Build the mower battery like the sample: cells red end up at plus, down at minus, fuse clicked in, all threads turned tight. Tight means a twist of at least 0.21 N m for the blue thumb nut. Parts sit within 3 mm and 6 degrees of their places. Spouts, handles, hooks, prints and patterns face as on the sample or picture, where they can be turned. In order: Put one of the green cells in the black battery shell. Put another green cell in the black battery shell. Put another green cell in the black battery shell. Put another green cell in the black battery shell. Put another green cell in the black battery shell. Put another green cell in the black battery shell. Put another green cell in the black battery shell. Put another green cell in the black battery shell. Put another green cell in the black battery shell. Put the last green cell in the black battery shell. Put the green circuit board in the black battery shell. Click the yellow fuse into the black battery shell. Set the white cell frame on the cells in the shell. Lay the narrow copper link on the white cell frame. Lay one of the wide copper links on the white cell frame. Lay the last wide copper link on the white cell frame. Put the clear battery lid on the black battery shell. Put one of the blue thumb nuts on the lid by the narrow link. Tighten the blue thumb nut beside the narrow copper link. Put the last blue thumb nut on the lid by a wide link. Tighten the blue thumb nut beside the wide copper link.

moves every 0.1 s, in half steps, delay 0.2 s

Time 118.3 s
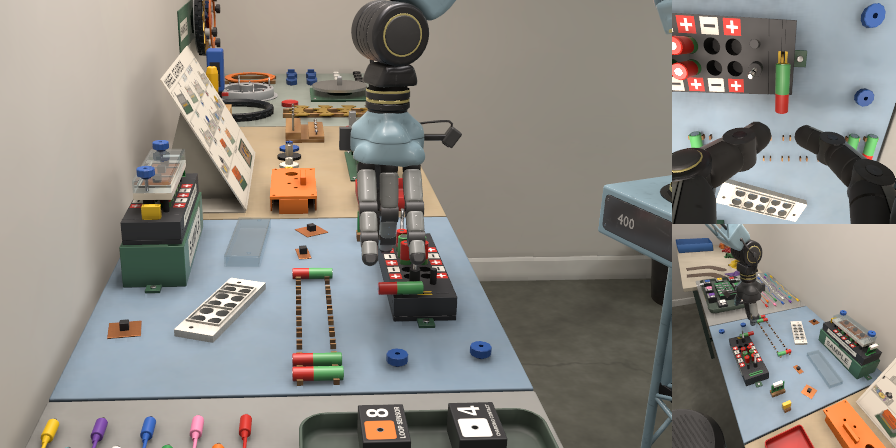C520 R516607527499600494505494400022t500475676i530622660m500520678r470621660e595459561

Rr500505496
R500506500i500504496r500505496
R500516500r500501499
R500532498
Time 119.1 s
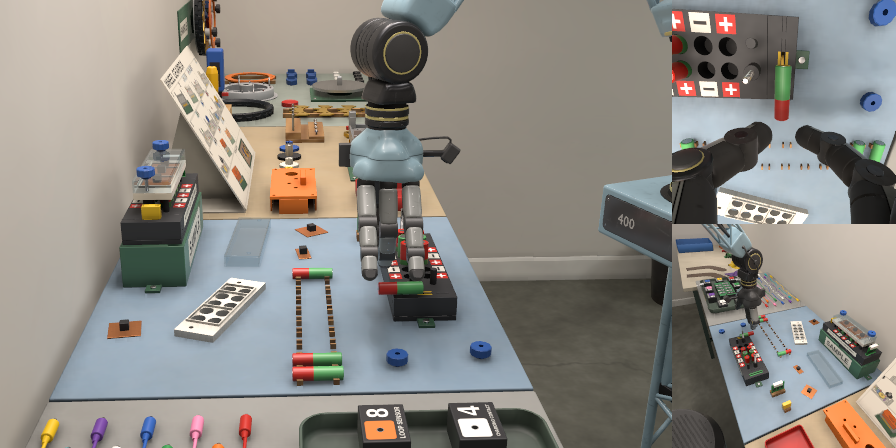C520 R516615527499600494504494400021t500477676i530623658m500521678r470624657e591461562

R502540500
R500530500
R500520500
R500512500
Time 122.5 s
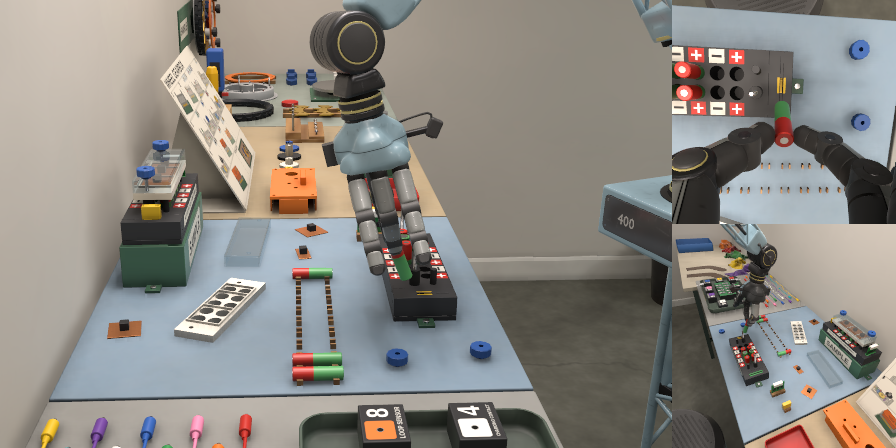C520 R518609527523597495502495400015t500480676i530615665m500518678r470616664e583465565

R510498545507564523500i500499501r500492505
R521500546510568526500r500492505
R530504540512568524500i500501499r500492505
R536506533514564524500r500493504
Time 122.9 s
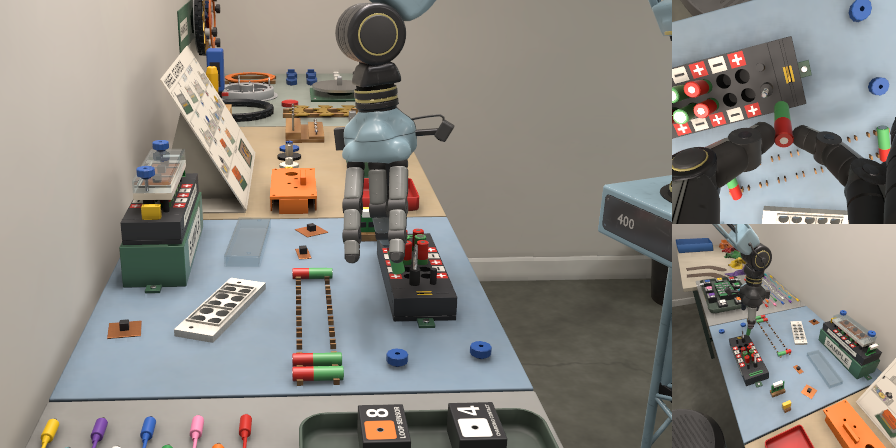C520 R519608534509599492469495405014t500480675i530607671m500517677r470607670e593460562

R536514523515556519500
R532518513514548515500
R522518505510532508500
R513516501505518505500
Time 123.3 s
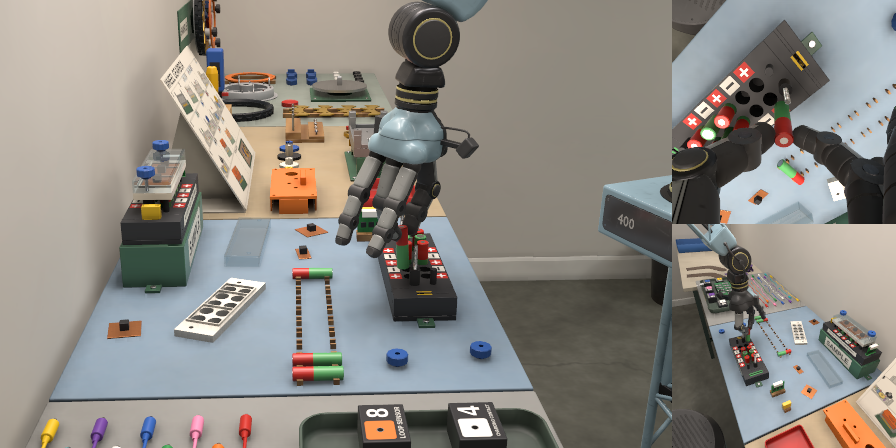C520 R524610541491600501432495427014t500480675i530604673m500517677r470598675e606454553

hold
R502504500
hold
hold
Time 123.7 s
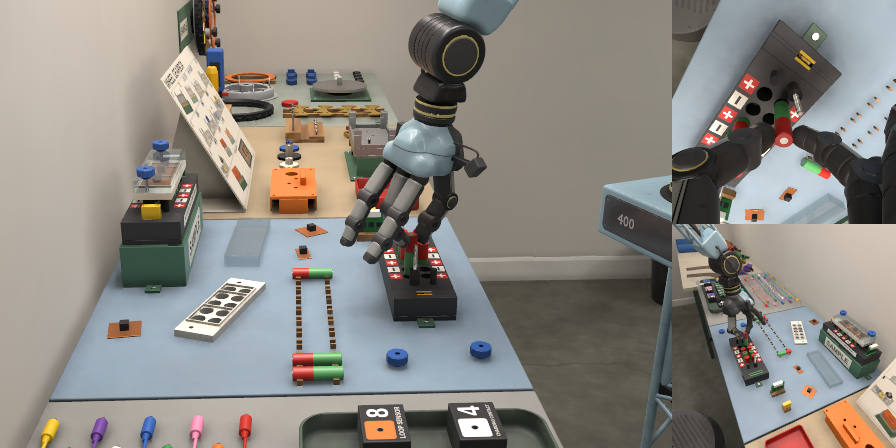C520 R528613542487599507421494439014t500480675i530603673m500517677r470597676e607454550

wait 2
R500500500
R500504500
R500506500502500502500
R500510500
R500510500
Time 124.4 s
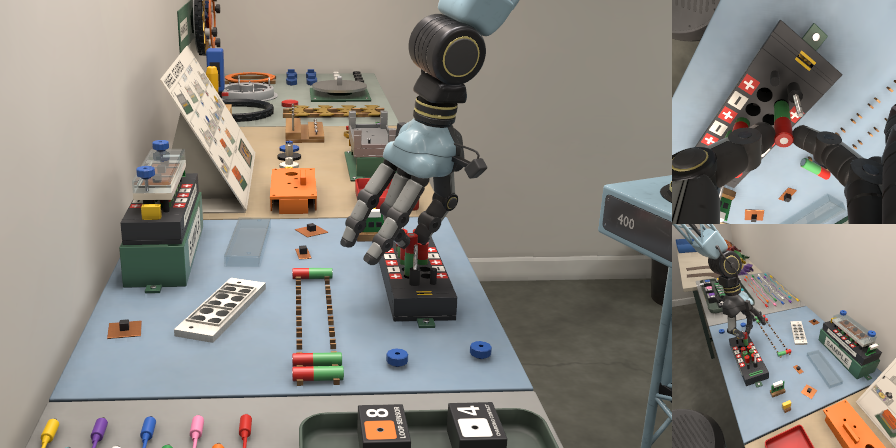C520 R528613542487599507421494439014t500480675i530603673m500517677r470597676e607454550

R500510500
R500508500
hold
hold
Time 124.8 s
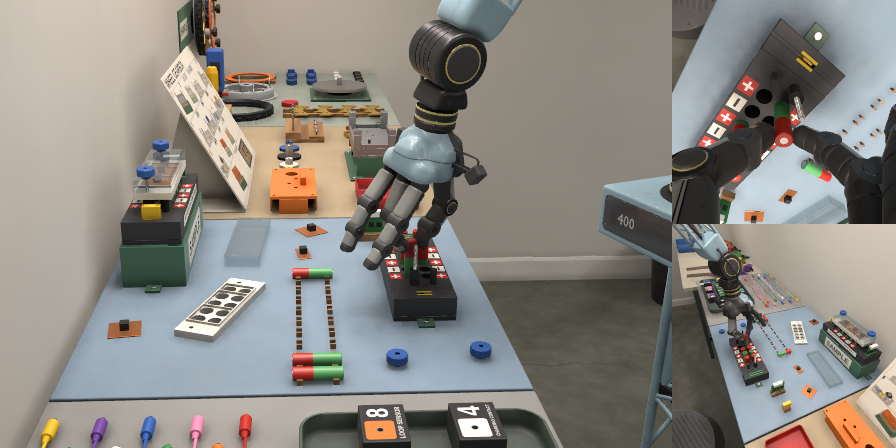C520 R527615542487599508421494439014t500480675i530603673m500517677r470597676e605454550

hold
R500504500
R500510500
R500518500
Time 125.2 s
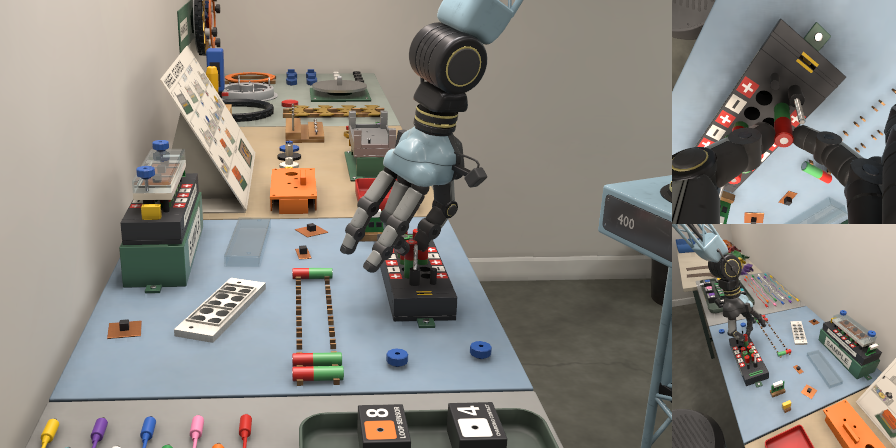C520 R528616542487599508421494439014t500480675i530603673m500517677r470597676e604455550

R500522500
R500520500
R500514500t500504499i500504498m500494498r500499500
R500506500t500501500i500501499m500498500
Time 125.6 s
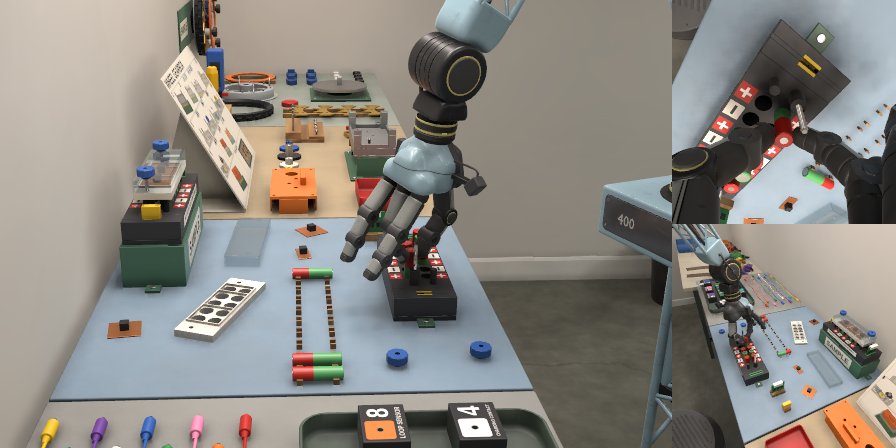C520 R528620542487599508421494439014t500480675i530603673m500517677r470597676e601456550

Rt500499500i500499500m500501500r500501500
Ri500499501r500501500
R500500500t500499500
Rt500499500m500501500
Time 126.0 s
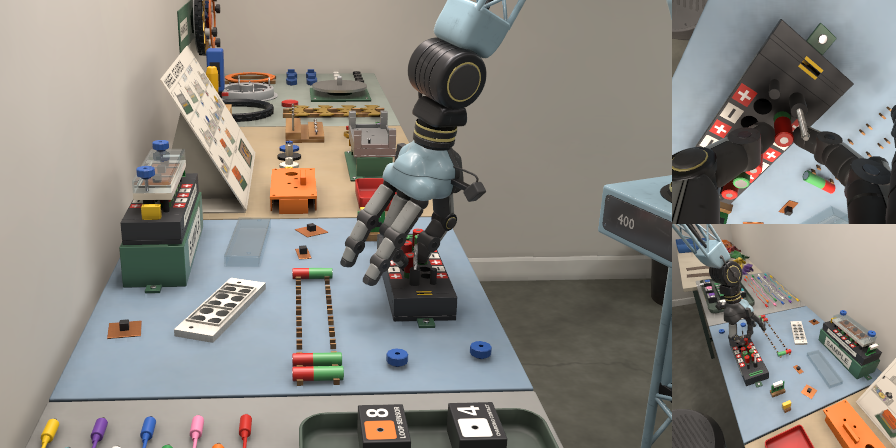C520 R527621542487599508421494439016t500479676i530603673m500519678r470597676e599456550

R500498500i500502499r500503498
R500484500
R500470498
R494462491498504500500i500508494m500501500r500512493
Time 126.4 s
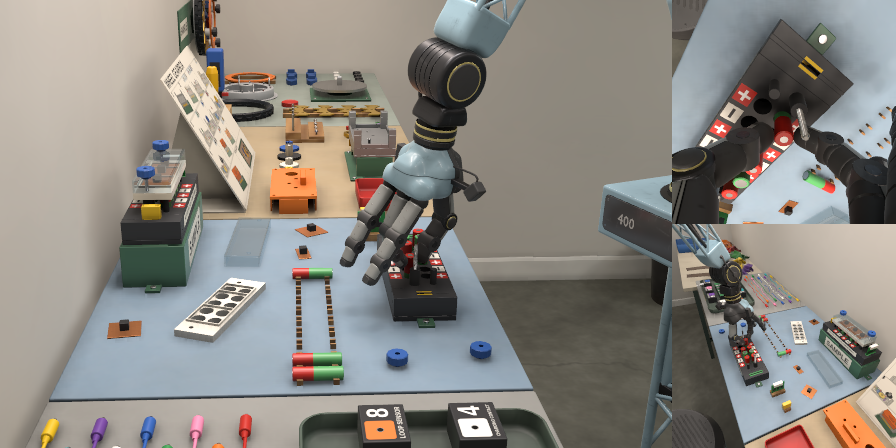C520 R527621542487599508421494439018t500478676i530605672m500519678r470598675e599456550

R487464480498508498500t500499500r500516490
R472458459497516497500i500514490r500516489
R457452438497522495500t500498500m500502500r500514489e494502493
R442456419495526495500t500495500m500505500r500510492e473508492
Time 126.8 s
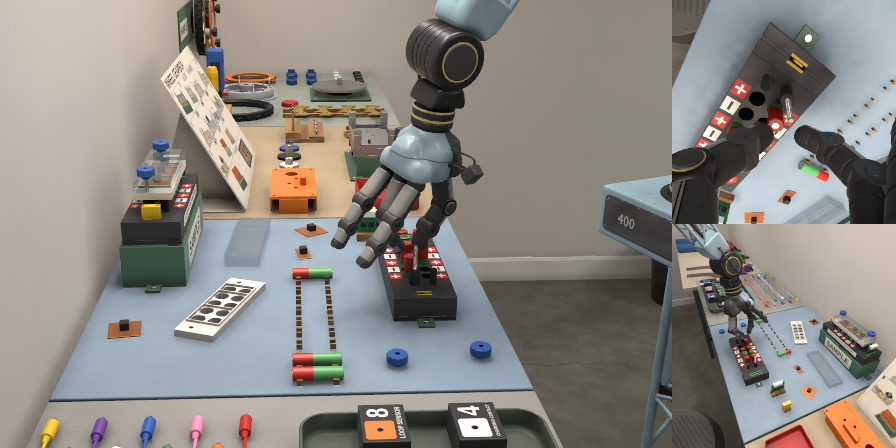C520 R526614540487599507419494442019t500478676i530608670m500520678r470611668e605455549

R434470409495528495500t500492500i500505496m500508500r500507494e452516486
R430488399495530495500t500489500i500505496m500511500r500504497e434524480
R429502395495530497500t500488500i500505496m500512500e420532475
R430522399493528497500t500487500i500505496m500512500
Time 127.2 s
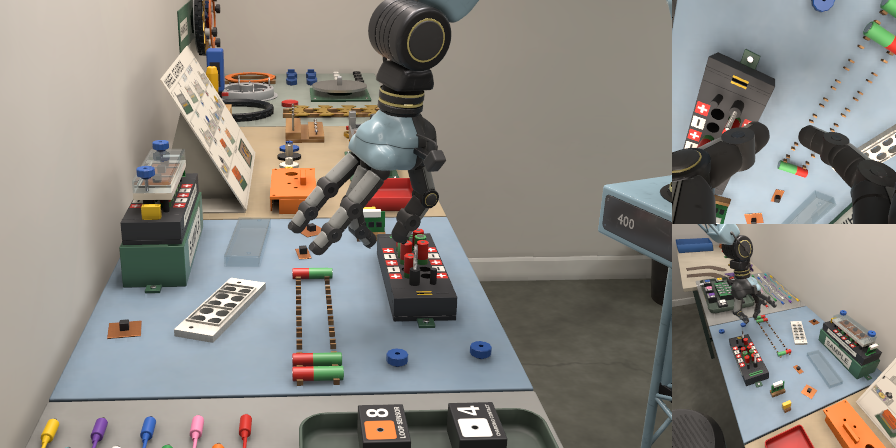C520 R514606523492599506409495458030t500473676i530618663m500526678r470623658e600456547

R433536405491528498500t500487500i500504496m500512500
R439556413491528498500t500487500i500503497m500512500
R446570424494528499500t500489500i500503497m500510500
R460580442494524501500t500493500i500505496
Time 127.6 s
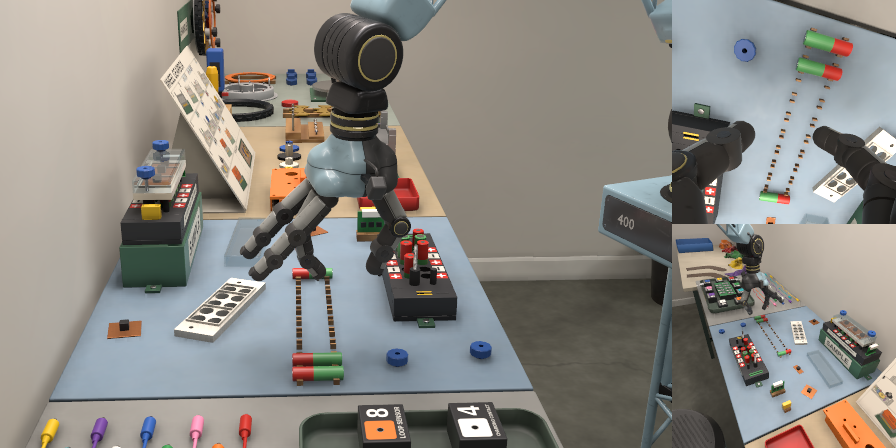C520 R501610503496600503403497478058t500459676i530622660m500540678r470624657e583464541

R472578459494520501500
R485558481496512501500i500503497
R492536494
R500516498498502502500
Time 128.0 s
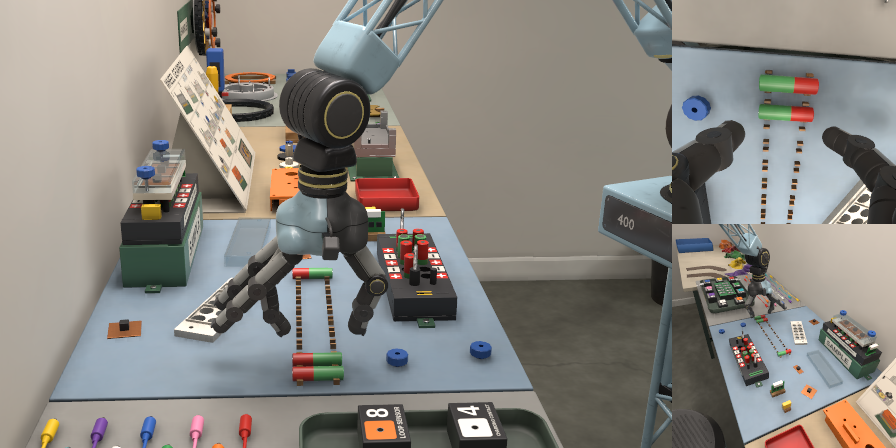C520 R493626492497600501400497494074t500451676i530625657m500547678r470624657e567474534

hold
R500500502
hold
hold
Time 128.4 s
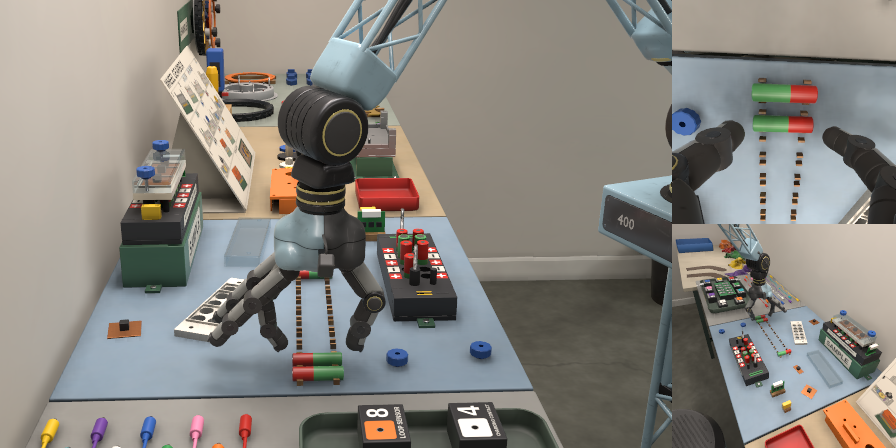C520 R493629491497600500400497496074t500450676i530625657m500548678r470624657e564477532

R500506502
R500514502
R500522502
R500526500
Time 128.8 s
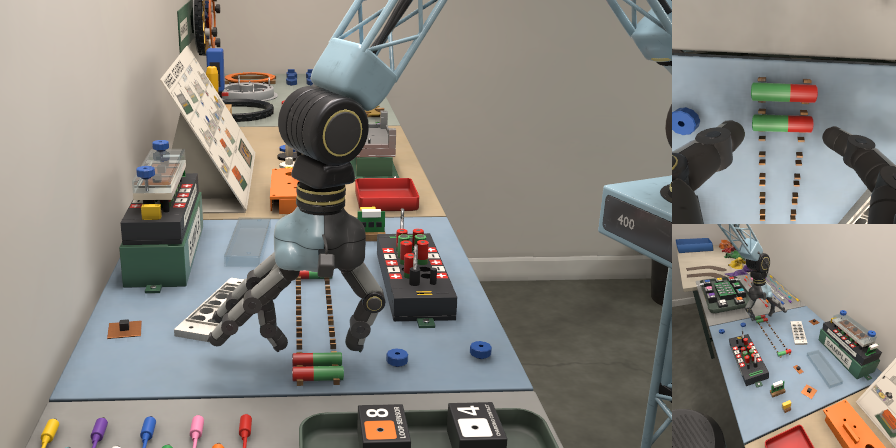C520 R493630491497600500400497496074t500450676i530625657m500548678r470624657e564477532

R500522500
R500518500t500502500m500498500
Rt500505500m500495500
hold
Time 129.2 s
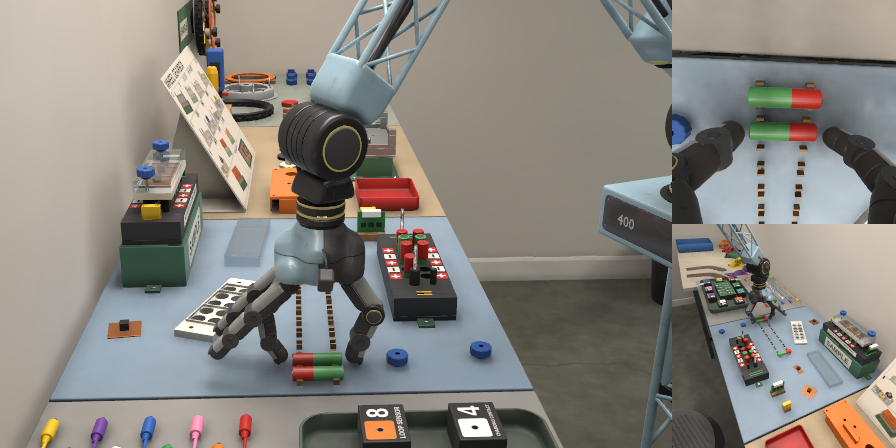C520 R493634491497600500400497496074t500450676i530625657m500548678r470624657e562479531

Rt500505500m500495500
Rt500505500m500495500
Rt500505500m500495500
Rt500505500m500495500
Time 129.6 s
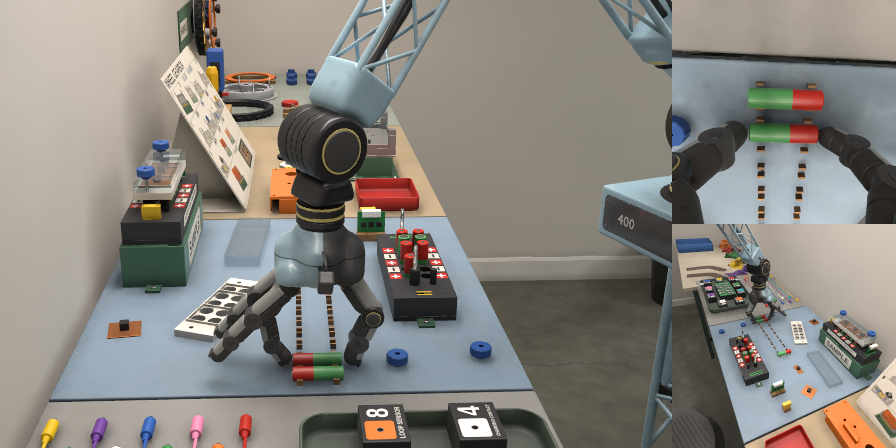C520 R493635491497600500400497496066t500453676i530625657m500543678r470624657e561479531

Rt500501500m500499500
Rt500504499i500496504m500495499r500497503
Ri500493506m500494499r500493506
Rt500505499i500493506
R501494504i500493506m500494499r500493506
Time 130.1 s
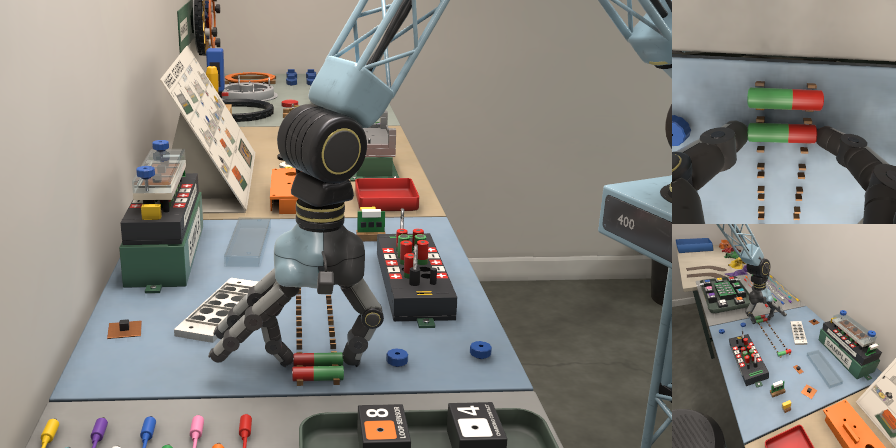C520 R493635491497600500400497496062t500455676i530624658m500540678r470623658e561479531

R506484507i500492506r500493505
R517468521
R534458539i500497502r500497502
R551458562i500497502r500496503
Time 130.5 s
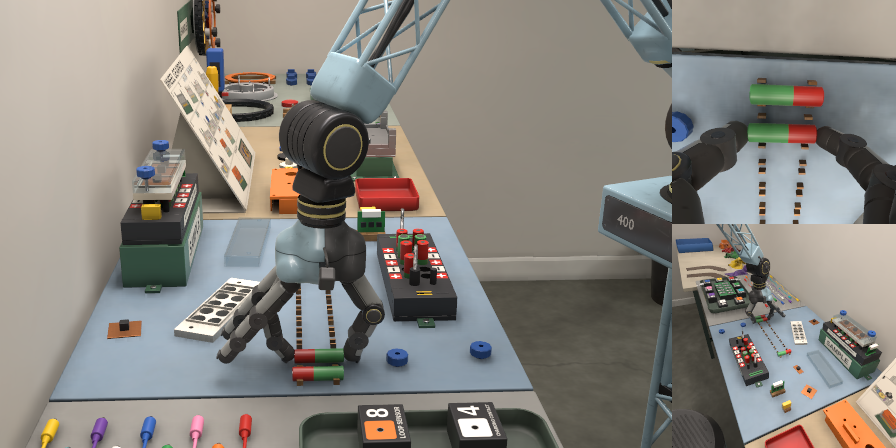C520 R493633492497600500400497496061t500455676i530614666m500540678r470614666e562478531

R565464579i500497502r500495503
R574472590r500496502e567454552
R577478593
R576488591i500498501r500497501
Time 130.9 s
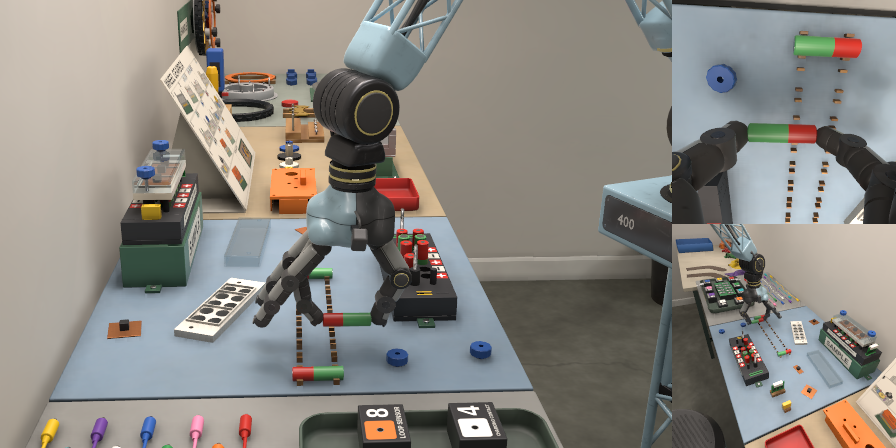C520 R504625505496600500400496496061t500455676i530610668m500540678r470609669e573470538

R570496582
R554506564
R537510545i500497501
R518512523
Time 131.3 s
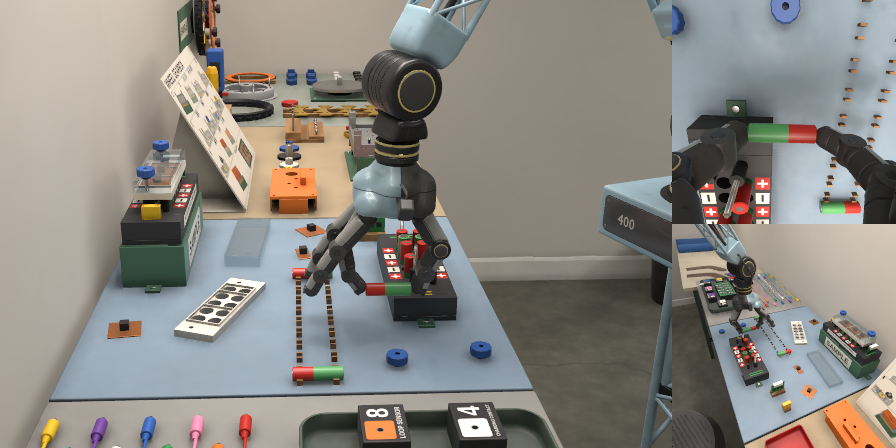C520 R519623523496600500400496495061t500455676i530608670m500540678r470605670e586462546

R506510509t500503500i500499501m500496499
R500506500t500501500i500502499m500498500
Rt500499500m500501500
hold
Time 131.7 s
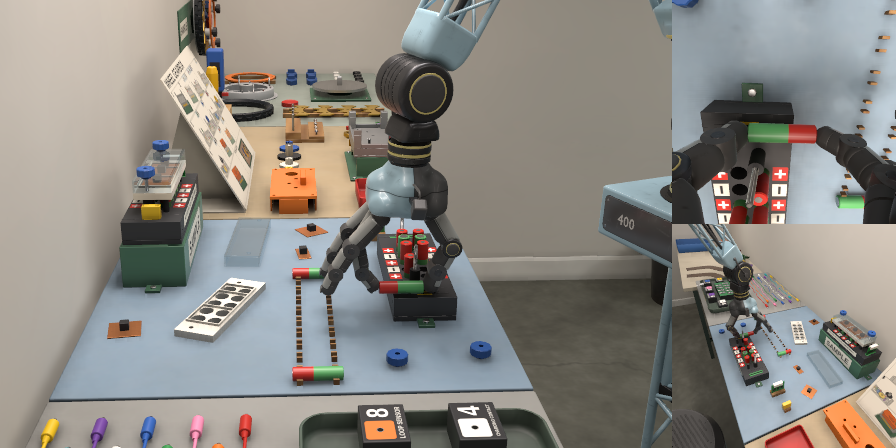C520 R522625527496600500400496495062t500455676i530606670m500540678r470605671e588461548

Rt500499500m500501500
Rt500498500m500501500
Rt500496500m500503500
Rt500495500
Rt500495500m500502500
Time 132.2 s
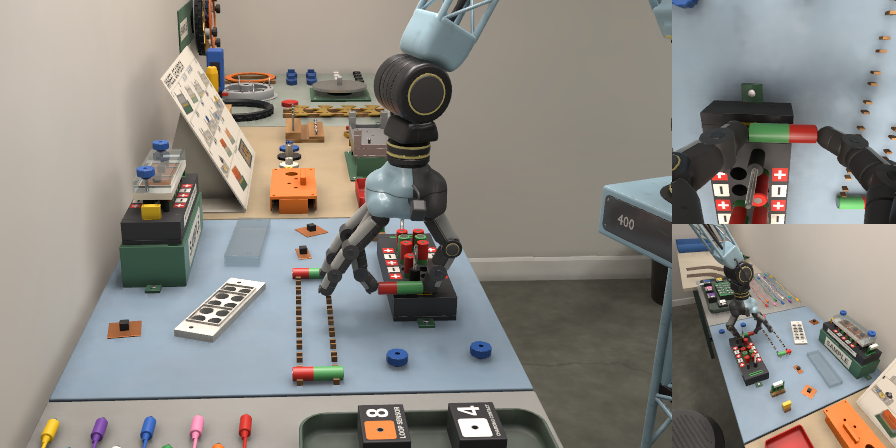C520 R522625527497600500400497495064t500454675i530607670m500542678r470605671e587461548

hold
R500498500t500497500
R500488500
R500472500t500499500i500504497m500502500r500505497
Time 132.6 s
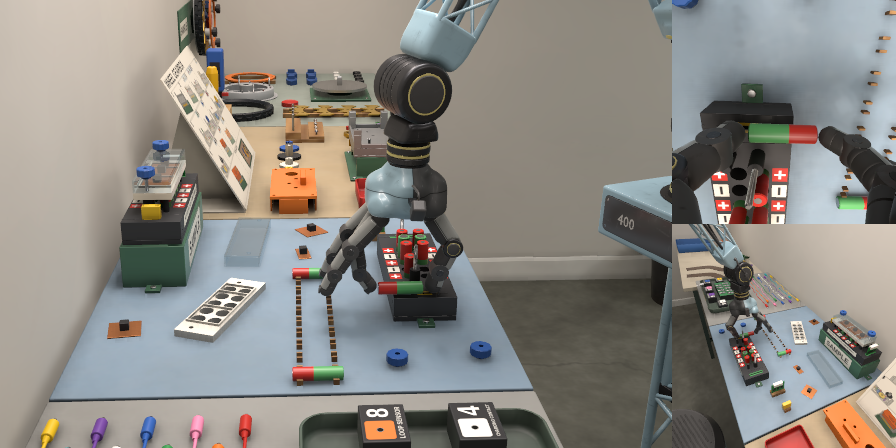C520 R522625527497600500400497496070t500451675i530607670m500544678r470605671e587461548

R500452500t500502500i500511493r500511493
R500440500500498500500i500512491r500515490
R500438500500492500500t500503501i500511491r500513491
R498446500500480500500t500502501i500507494m500498500r500511492
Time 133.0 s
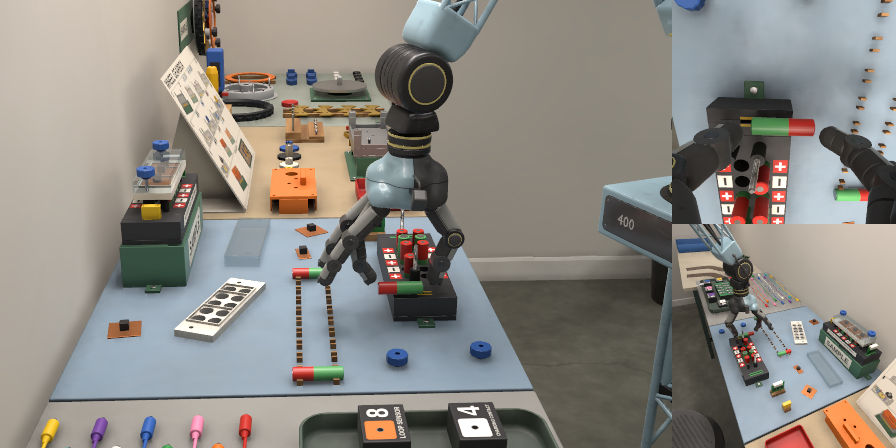C520 R522620527496600500400496496072t500449675i530611667m500545678r470609668e592459548

R494464499500460498500t500504500m500495500
R492482500500440498500t500507500i500507494m500491500
R488494501500426500500t500510500m500489500
R488496501500422500500t500512500m500488500
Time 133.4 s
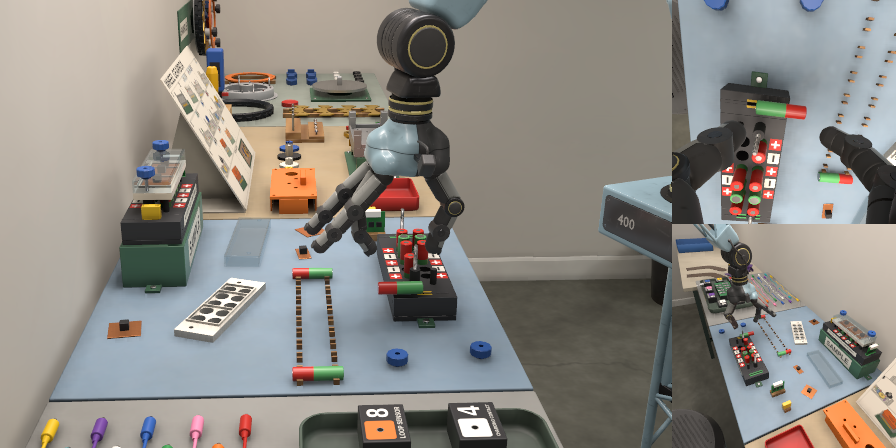C520 R522609527496600500402496481069t500452676i530621660m500544678r470624658e600456549

R490498500500420500500t500512500m500488500e486506528
R488498501500420500500t500512500m500488500e484506530
R488498501500422500500t500512500m500495500e486508530
R487496499500422500500t500505500m500495500
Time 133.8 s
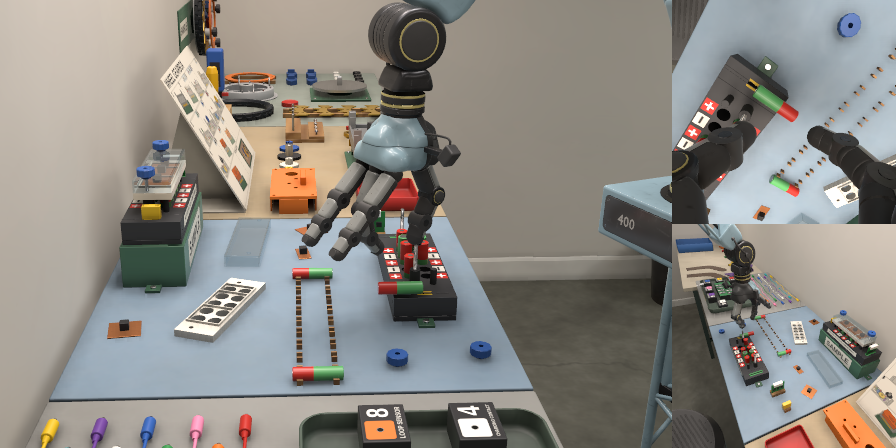C520 R520608527497600498425497434044t500463676i530625657m500531678r470625657e599457553

R489498498500422500500t500505500m500497500
R490496500498424500500t500502499m500497499r500499500
R492498500496438501500t500504499i500497503m500494498r500496503
R492498502496454501500t500503500i500500499m500499500r500500499
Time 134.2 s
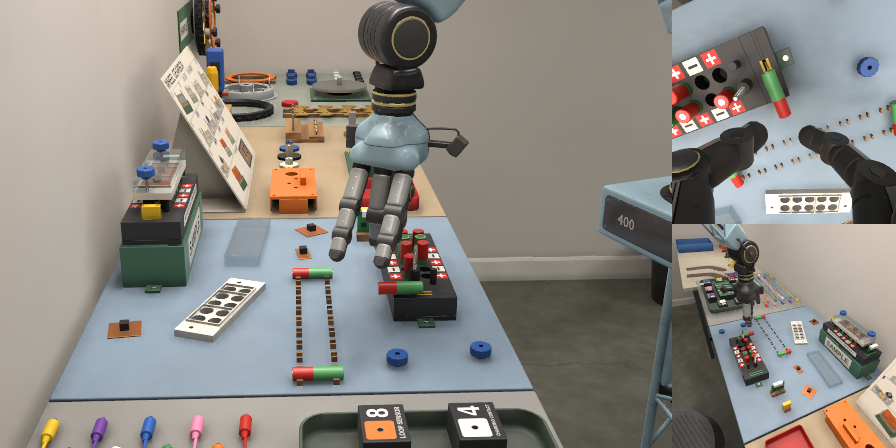C520 R517608527498600498471497404028t500473676i530625657m500523678r470625657e596458559

R496500501496476499500t500502500i500499500m500497500r500501500
Rt500500501i500502498m500502501r500503498
R500500500500500500500t500501500
hold
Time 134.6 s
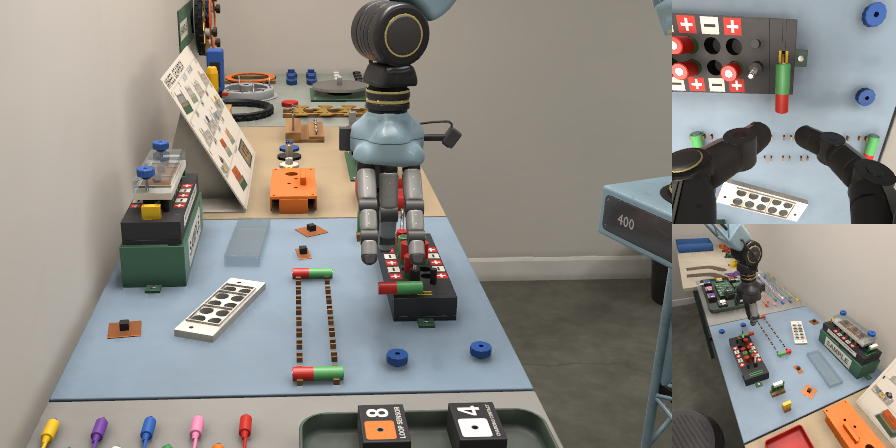C520 R516607527499600495505495400021t500476676i530623658m500520678r470623658e595460563

Rt500501500
R502506500
R502516500
R500532500
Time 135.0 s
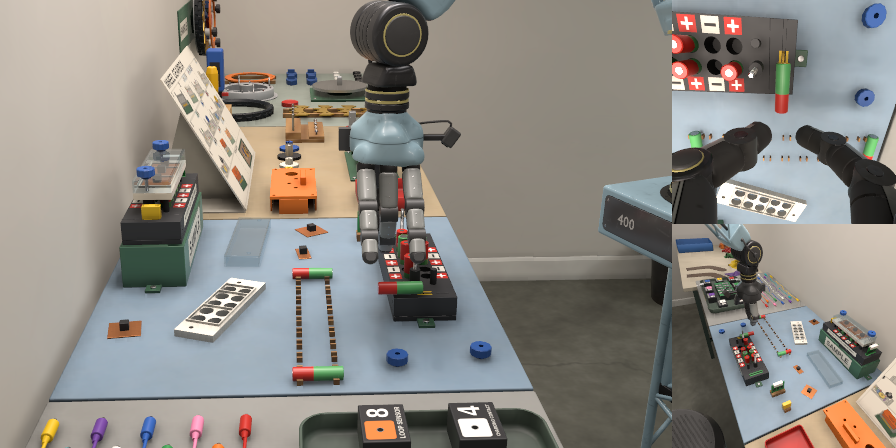C520 R516608527499600495505495400022t500476676i530625657m500521678r470625656e595460563

R498548500
R500556500
R500556498
R502550500
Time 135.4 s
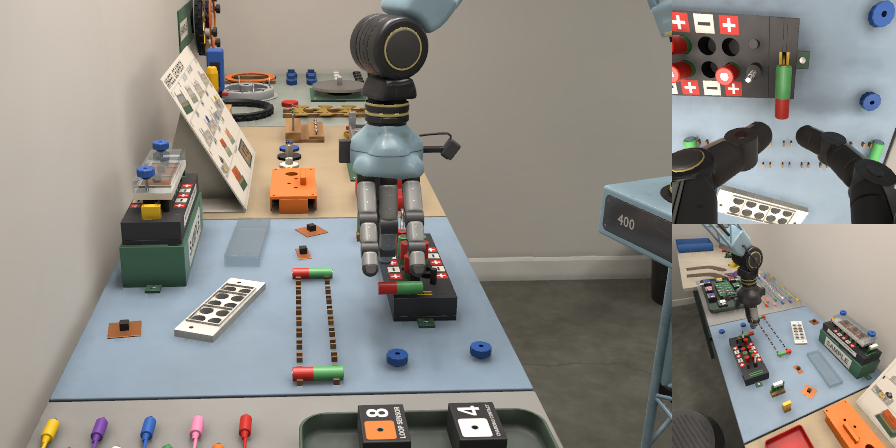C520 R516613527499600495505495400022t500477676i530625657m500521678r470625657e590462564

R502542500
R500530502
R500520500
R500512500
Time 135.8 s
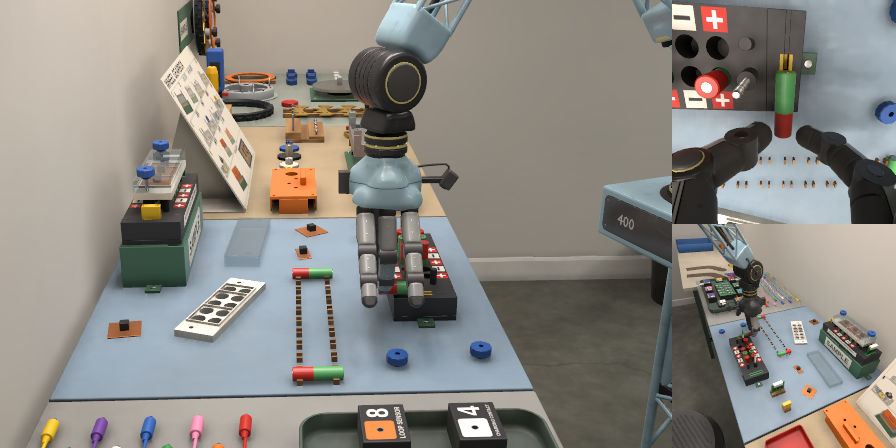C520 R516624527500600495504495400022t500477676i530625657m500521678r470625657e582466565

hold
hold
Rt500502500m500499500
Rt500505500m500496500
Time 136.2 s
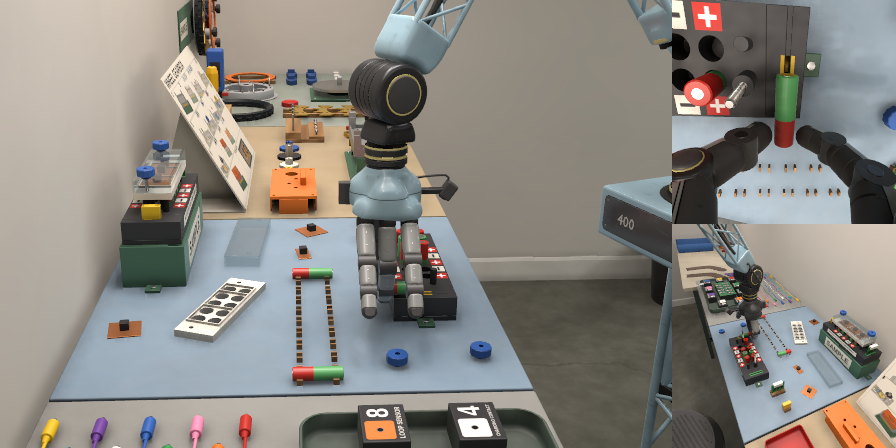C520 R516627527499600495505495400022t500477676i530625657m500521678r470625657e580467565

hold
Rt500505500m500495500
Rt500501500m500499500
Rt500501499i500497503m500497499r500498502
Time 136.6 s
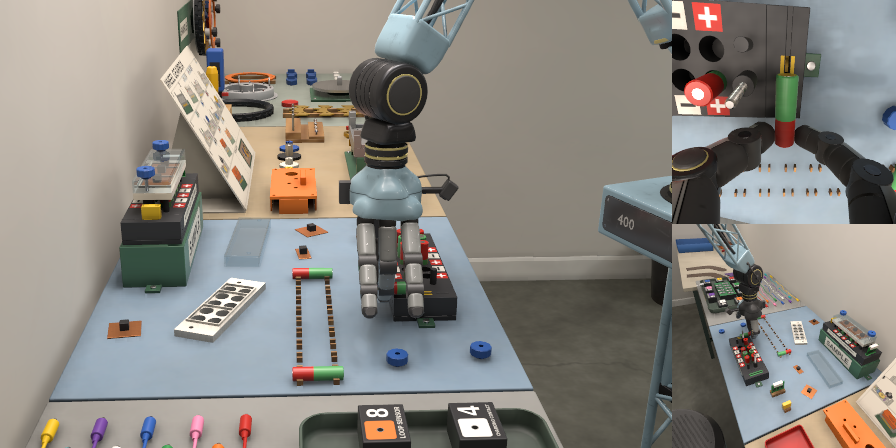C520 R516627527499600495505495400016t500480676i530625657m500519678r470625657e580467565

Ri500495505r500496503
R500496500t500503499i500494505m500496499r500496504
R500490500i500497502
R500480500i500499501r500495504
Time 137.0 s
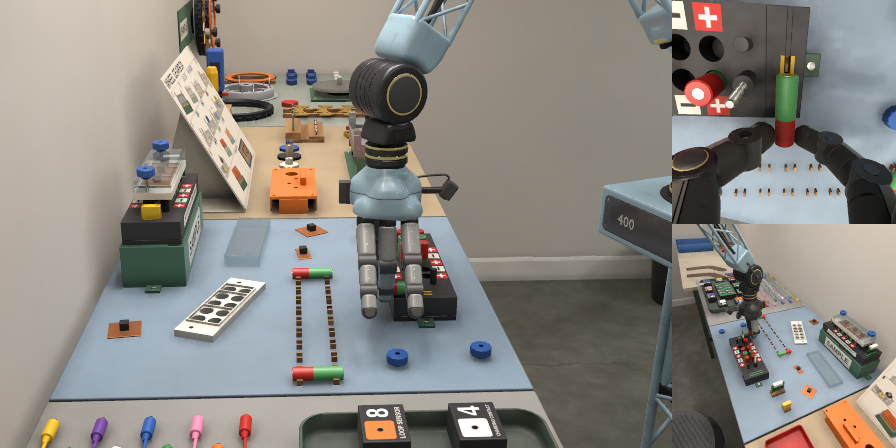C520 R516627527499600495505495400016t500480676i530622660m500519678r470622659e580467565

R502474502i500497502r500497502
R504466501499498496500
R504462499500498492500i500498501r500498501
R504458499501500485500i500499501
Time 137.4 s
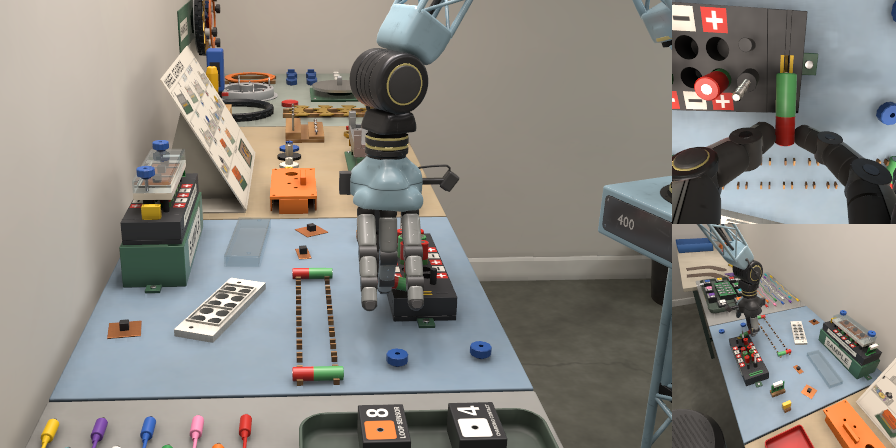C520 R516623527499600495505495400015t500481676i530618663m500519678r470618663e583466565

R506458501501502479500
R506458501500500475500
R506462501500500475500e481512517
R504472499501500477500
